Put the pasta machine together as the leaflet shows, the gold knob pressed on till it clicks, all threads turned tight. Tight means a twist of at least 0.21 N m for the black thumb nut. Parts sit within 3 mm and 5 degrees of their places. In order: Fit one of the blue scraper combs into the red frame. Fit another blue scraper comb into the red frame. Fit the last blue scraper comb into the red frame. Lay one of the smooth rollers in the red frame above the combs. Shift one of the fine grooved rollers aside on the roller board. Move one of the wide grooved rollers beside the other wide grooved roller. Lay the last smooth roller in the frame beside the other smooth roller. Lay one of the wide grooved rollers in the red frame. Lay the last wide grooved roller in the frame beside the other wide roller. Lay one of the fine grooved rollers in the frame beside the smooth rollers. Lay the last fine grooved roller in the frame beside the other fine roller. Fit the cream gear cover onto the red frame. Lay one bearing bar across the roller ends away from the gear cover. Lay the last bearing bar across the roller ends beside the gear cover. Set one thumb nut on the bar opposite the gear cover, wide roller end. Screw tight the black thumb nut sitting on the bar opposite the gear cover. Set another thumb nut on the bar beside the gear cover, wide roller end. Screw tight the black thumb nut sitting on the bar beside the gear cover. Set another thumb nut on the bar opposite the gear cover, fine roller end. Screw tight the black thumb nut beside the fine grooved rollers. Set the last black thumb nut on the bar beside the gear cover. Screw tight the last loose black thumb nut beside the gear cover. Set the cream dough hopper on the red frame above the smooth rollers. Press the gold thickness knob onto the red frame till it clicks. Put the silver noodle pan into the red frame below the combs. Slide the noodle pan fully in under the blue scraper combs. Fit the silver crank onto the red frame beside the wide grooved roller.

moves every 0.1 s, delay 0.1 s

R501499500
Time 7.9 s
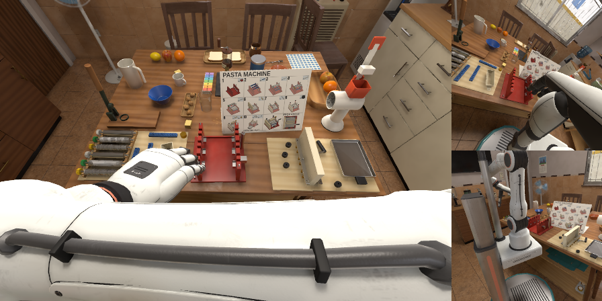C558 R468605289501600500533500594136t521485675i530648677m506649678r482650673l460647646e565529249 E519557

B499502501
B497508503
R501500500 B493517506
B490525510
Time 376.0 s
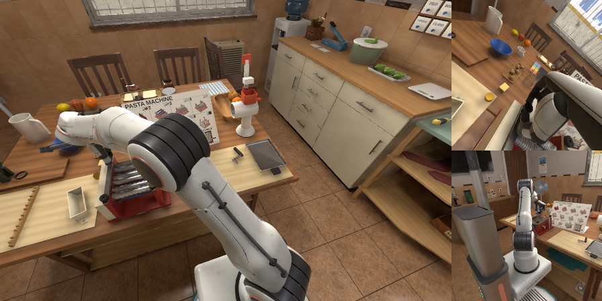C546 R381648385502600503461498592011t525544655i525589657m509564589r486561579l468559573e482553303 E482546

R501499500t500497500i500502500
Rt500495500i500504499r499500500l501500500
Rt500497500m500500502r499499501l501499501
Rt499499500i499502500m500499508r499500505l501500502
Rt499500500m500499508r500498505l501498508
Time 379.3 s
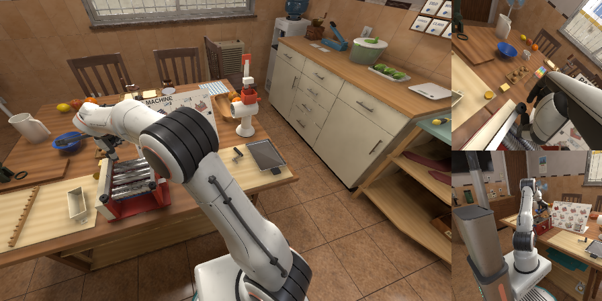C546 R378648387499600498447501585022t520534655i524593656m509562605r486557594l470555584e482554306 E482546

R504498475501498500500t506507499
R525499493t502502500
R532499514500499501500
R521501525499499500500t499500500
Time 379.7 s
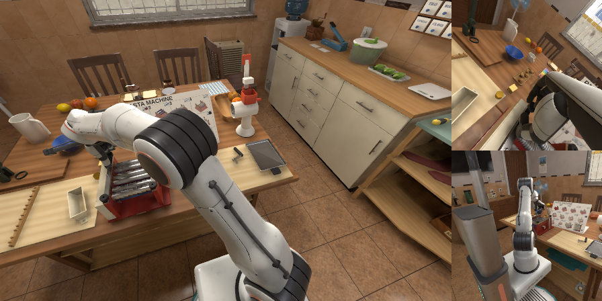C546 R382647383499600500445499583019t525540655i524599658m509562605r486557594l470555584e488549303 E482546

R500501523499498500500i500494498
R477498506i500499499
R470498485500499500500
R484498473501498501500
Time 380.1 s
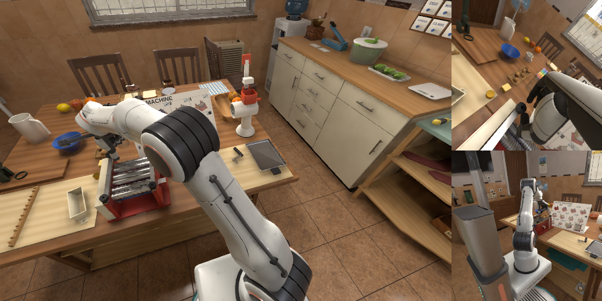C546 R377648386499600498443501582022t520535656i524593656m509562605r486557594l470555584e483554306 E482546

R505498476t505506499
R525499495500499500500
R532499515500498500500t501500500
R520501526t499500500i500497500
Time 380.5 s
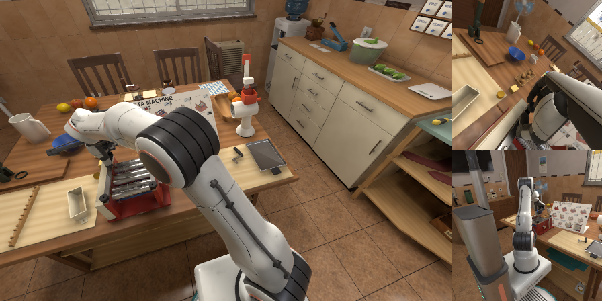C546 R382647383499600500440499580019t525540655i524598657m509562605r486557594l470555584e488549303 E482546

R498500523499499500500i500494499
R476498504500498500500i500499500
R471499483
R486498473501499501500
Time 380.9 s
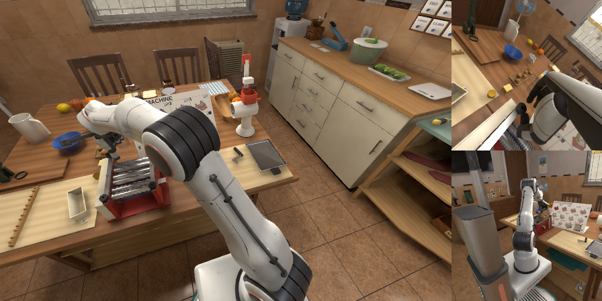C546 R378648387499600498439501579022t520535656i524593657m509562605r486557594l470555584e483554306 E482546

R506498475501498501500t505506499
R526499495
R531499517500499500500
R518501527499499499500
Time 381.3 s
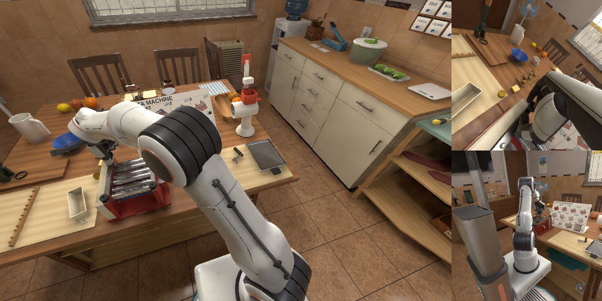C546 R384648385499600500436499577019t525540655i524598658m509562605r486557594l470555584e489549304 E482546

R496500523499499500500t499499500i500494498
R477498503500498500500
R471498482i500499500
R487497472501499501500
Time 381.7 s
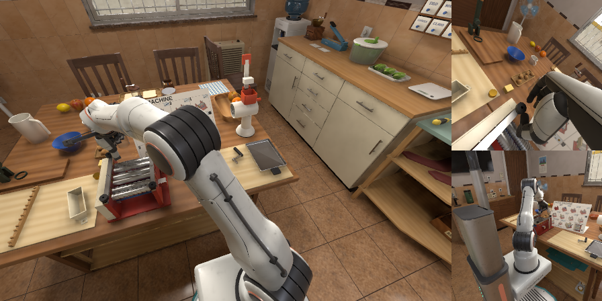C546 R379648388499600499435501576021t520535655i524593656m509562605r486557594l470555584e484554307 E482546

R507498475501498501500t505507498i500501500
R526499497t502503499
R530499518500498500500t501501500
R516501527i500496499
